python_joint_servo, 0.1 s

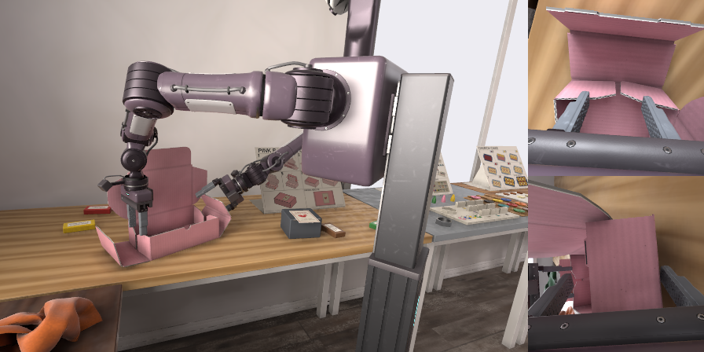R joints 72 40 -114 103 3 -21 -30, 529 12 894, 56 62 -55, -12 -60 -79, 110. L joints 92 35 -116 70 -67 10 26, 569 267 881, 0 0 -100, 98 -19 0, 66. Torso joints 773. Base. Camera -202 769 1261, 53 -81 -23, -83 -56 6
right.servo_j([1.262, 0.703, -1.985, 1.798, 0.051, -0.360, -0.523])
right.gripper.move(0.110)
left.servo_j([1.600, 0.608, -2.028, 1.217, -1.163, 0.172, 0.452])
left.gripper.move(0.066)
torso.move(0.773)
base.move(0.000, 0.000, 0.000)

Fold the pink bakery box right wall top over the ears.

right.servo_j([1.259, 0.700, -1.984, 1.792, 0.055, -0.356, -0.522])
left.servo_j([1.584, 0.604, -2.031, 1.207, -1.146, 0.169, 0.450])
